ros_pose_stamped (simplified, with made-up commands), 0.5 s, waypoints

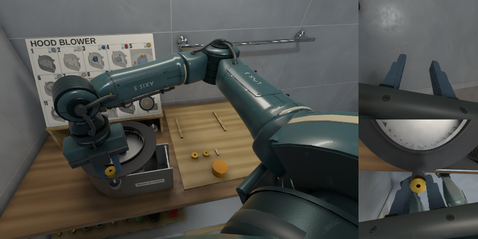R 376 -66 962, 1 1 -100, -24 -97 -1, 25. L -144 375 396, -42 -10 -90, -75 59 29, 41. Base. Head -40 40. Camera 95 -54 1314, 59 -49 -64, -64 -77 0
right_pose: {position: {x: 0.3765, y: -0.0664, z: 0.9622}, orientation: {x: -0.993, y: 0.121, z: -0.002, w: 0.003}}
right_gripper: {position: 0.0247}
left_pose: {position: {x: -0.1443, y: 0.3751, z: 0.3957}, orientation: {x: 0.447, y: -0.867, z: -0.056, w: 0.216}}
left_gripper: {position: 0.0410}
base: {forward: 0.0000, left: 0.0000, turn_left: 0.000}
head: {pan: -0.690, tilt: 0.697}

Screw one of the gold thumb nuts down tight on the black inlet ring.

right_pose: {position: {x: 0.3715, y: -0.0654, z: 0.9526}, orientation: {x: -0.993, y: 0.121, z: -0.002, w: 0.003}}
right_gripper: {position: 0.0139}
left_pose: {position: {x: -0.1442, y: 0.3752, z: 0.3957}, orientation: {x: 0.447, y: -0.867, z: -0.056, w: 0.215}}
base: {forward: -0.0002, left: 0.0001, turn_left: 0.000}
